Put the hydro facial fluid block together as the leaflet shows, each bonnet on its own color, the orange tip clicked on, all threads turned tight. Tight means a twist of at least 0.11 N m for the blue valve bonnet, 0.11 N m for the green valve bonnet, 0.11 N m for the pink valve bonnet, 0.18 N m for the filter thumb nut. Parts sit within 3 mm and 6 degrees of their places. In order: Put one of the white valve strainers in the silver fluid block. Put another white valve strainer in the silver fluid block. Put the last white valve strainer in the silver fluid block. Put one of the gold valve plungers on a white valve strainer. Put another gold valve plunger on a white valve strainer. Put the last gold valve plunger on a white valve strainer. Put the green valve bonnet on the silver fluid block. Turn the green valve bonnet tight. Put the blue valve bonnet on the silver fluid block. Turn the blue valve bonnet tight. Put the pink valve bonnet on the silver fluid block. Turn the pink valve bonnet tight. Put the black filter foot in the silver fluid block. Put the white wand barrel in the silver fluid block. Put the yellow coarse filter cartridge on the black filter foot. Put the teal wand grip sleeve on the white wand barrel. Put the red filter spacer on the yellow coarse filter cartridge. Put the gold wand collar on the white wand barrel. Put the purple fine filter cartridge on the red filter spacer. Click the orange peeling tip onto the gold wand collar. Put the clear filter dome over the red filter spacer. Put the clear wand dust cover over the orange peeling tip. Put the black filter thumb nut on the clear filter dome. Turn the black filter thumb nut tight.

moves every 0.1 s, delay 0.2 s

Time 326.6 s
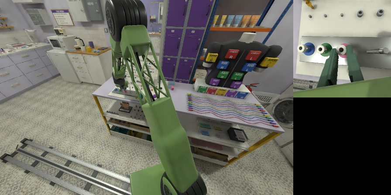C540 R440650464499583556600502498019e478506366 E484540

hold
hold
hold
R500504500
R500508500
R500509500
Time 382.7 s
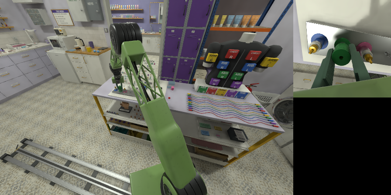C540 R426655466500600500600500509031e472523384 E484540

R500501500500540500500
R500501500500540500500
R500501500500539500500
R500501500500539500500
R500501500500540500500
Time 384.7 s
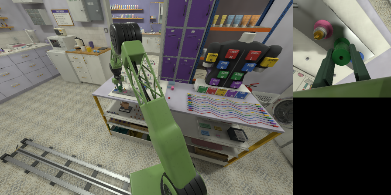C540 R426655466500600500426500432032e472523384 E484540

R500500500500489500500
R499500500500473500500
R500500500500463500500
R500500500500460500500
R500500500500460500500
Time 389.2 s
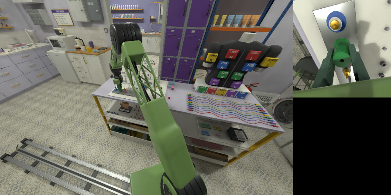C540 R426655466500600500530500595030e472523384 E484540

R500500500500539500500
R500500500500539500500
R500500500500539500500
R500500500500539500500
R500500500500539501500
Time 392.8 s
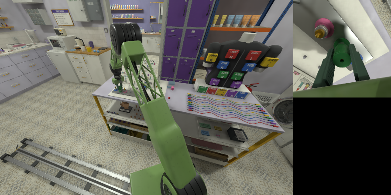C540 R426655466500600500430500429030e472523384 E484540

R500500500500500500510
R500500500500500500508
hold
hold
R500500500500497500500
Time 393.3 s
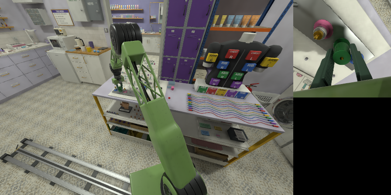C540 R426655466500600500427500431039e472523384 E484540

R500500500500483500500
R500500500500469500500
R500500500500463500500
R500500500500461500500
R500500500500461500500
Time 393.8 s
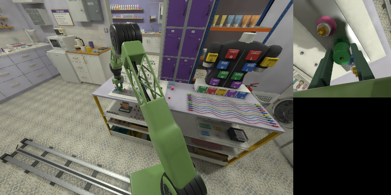C540 R426655466500600500447500415038e472523384 E484540

R500500500500461500500
R500500500500461500500
R500500500500461500500
R500500500500461500500
R500500500500461500500
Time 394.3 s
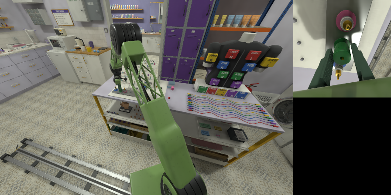C540 R426655466500600500519500402038e472523384 E484540

R500500500500471500500
hold
R500500500500498500500
R500500500500500500486
hold
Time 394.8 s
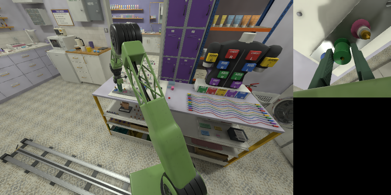C540 R426655466500600500568500427038e472523384 E484540

hold
hold
hold
R500500500500505500500
R500500500500514500500
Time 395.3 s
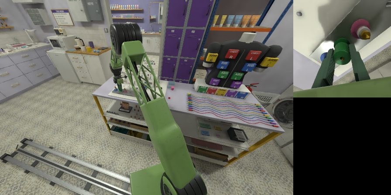C540 R426655465500600500569500427030e472523384 E484540

R500500500500514500500
hold
hold
R500500500500503500500
R500500500500517500500
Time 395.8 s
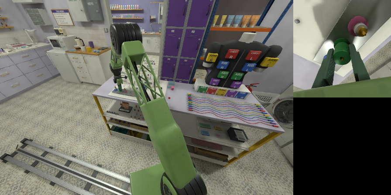C540 R426655465500600500557500418030e472523384 E484540

R500500500500532500500
R500500500500539500500
R500500500500540500500
R500500500500539500500
R500500500500537500500
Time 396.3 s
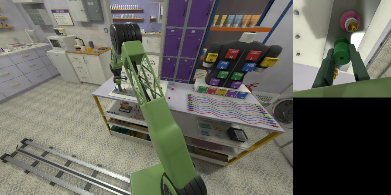C540 R426655465500600500519500402030e472523384 E484540

R500500500500530500500
R500500500500521500500
R500500500500510500500
hold
hold
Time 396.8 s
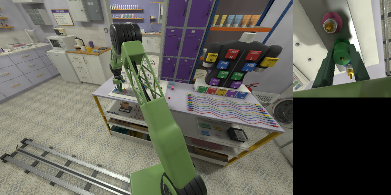C540 R426655466500600500459500409030e472523384 E484540

R500500500500500500510
R500500500500500500508
hold
hold
R500500500500495500500
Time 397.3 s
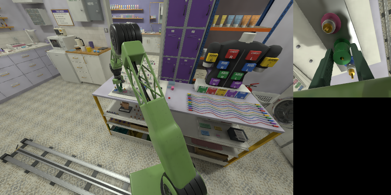C540 R426655466500600500457500410039e472523384 E484540

R500500500500480500500
R500500500500466500500
R500500500500461500500
R500500500500460500500
R500500500500460500500
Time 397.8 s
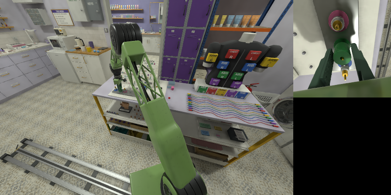C540 R426655466500600500492500400038e472523384 E484540

R500500500500461500500
R500500500500461500500
R500500500500460500500
R500500500500460500500
R500500500500461499500
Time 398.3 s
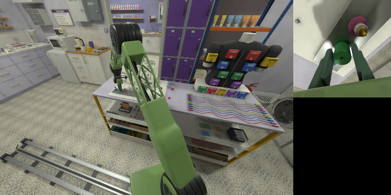C540 R426655466500600500563500422038e472523384 E484540

R500500500500461499500
R499500500500460500500
R500500500500460500500
R500500500500461500500
R500500500500461500500
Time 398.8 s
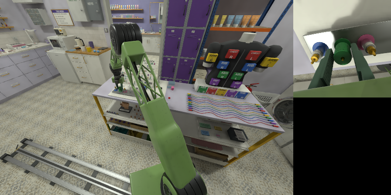C540 R426655466500600500599500488038e472523384 E484540

R500500500500461500500
R500500500500460500500
R500500500500460500500
R500500500500461500500
R500500500500461500500
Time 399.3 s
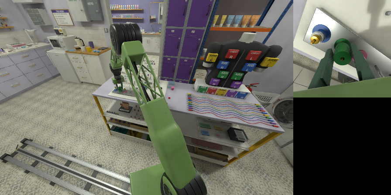C540 R426655466500600500580500560038e472523384 E484540

R500500500500460500500
R500500500500460500500
R500500500501461500500
R500500500501461500500
R500500500500460499500
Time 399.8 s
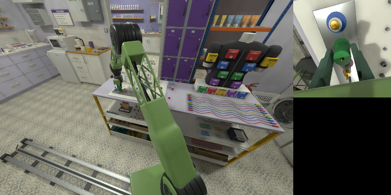C540 R426655466500600500516500599038e472523384 E484540

R500500500500460499500
R500500500500461500500
R500499500500461500500
R500500500500460500500
R500500499500460500500
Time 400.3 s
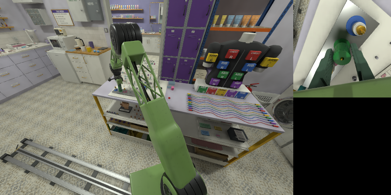C540 R426655466500600500444500583038e472523384 E484540

R500500500500468500486
R500500500500484500500
hold
hold
hold
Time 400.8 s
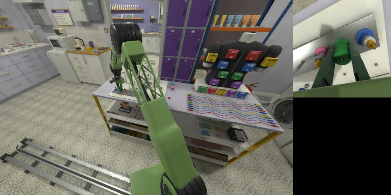C540 R426655465500600500410500543031e472523384 E484540

hold
R499500500500508500500
R499500500500524500500
R500500500500536500500
R500500500500540500500
R500500500500540500500
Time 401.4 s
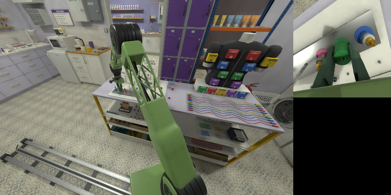C540 R426655465500600500418500557030e472523384 E484540

R499500500500540500500
R499500500500535500500
R500500500500526500500
R500500500500516500500
hold
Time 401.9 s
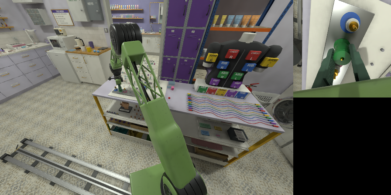C540 R426655465500600500478500598030e472523384 E484540

hold
R500500500500503500500
R500500500500517500500
R500500500500532500500
R499500500500538501500
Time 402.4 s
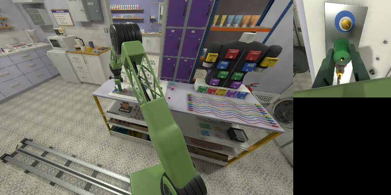C540 R426655466500600500494500600030e472523384 E484540

R499500500500539501500
R500500500500540500500
R500500500500538500500
R499500500500530501500
R499500500500520501500
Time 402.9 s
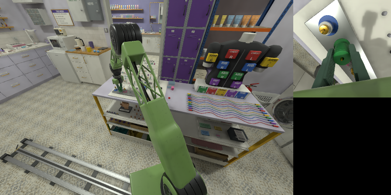C540 R426655466500600500560500580030e472523384 E484540

R500500500500510500500
hold
hold
R499500500500517500500
R499500500500534500500
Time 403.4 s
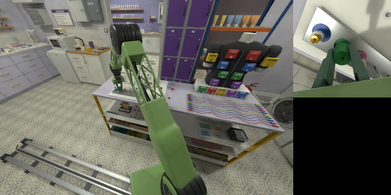C540 R427655466500600500583500556030e472524384 E484540

R499500500500539501500
R499500500500540501500
R499500500500540500500
R499500500500537500500
R499500500501530501500
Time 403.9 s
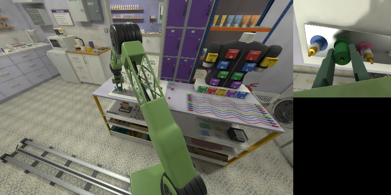C540 R426655466500600500600500504030e472524384 E484540

R499500500501521501500
R499500500500510500500
hold
hold
R499500500500517501500
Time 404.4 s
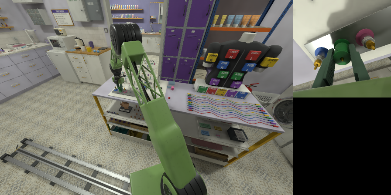C540 R427655466500600500590499457030e472524384 E484540

R499500500500534501500
R499500500500539500500
R499500500500540501500
R499500500501540501500
R499500500500537500500
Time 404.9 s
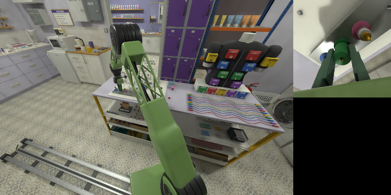C540 R427655466501600500566499425030e472524384 E484540

R499500500500530501500
R499500500501521501500
R499500500500510500500
hold
hold
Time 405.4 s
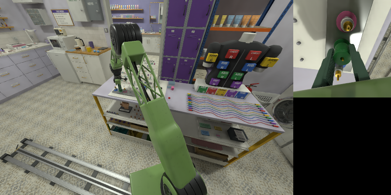C540 R427656466500600500510500400030e472523384 E484540

R499500500501500500510
R499500500501500500508
hold
hold
R500499500500494500500
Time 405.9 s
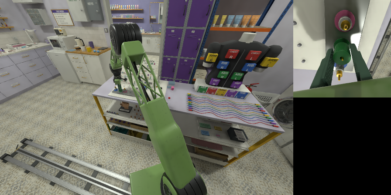C540 R426656465500600500507500400039e472523384 E484540

R500500500500479500500
R500500500500466500500
R500500500500461500500
R500500500500461500500
R500500500500461500500
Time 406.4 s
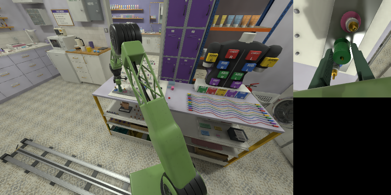C540 R426655465500600500536500407038e472523384 E484540

R500500500500460500500
R500500500500460500500
R500500500500461500500
R500500500500461499500
R500500500500460499500
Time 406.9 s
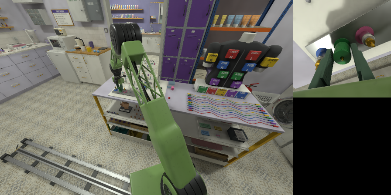C540 R426655465500600500591500458038e472523384 E484540

R500500500500460500500
R500500500500461500500
R500500500500461500500
R500500500500460500500
R500500500500460500500
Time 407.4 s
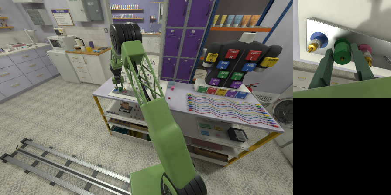C540 R426655466500600500595500532038e472523384 E484540

R500500500500461499500
R500500500500461499500
R500500500500460500500
R500500500500460500500
R500500500500461500500
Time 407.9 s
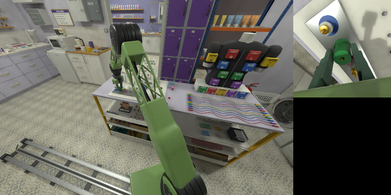C540 R426655465500600500546500589038e472523384 E484540

R500500500500461500500
R500500500500460500500
R500500500500460500500
R500500500500461500500
R500500500500461500500
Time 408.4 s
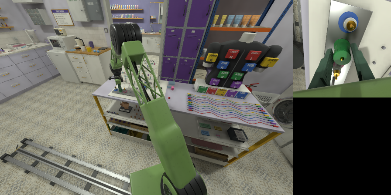C540 R426655465500600500472500596038e472523384 E484540

R500500500500460500500
R500500500501460500500
R500500500501461500500
R500500500500461499500
R500500500500460499500
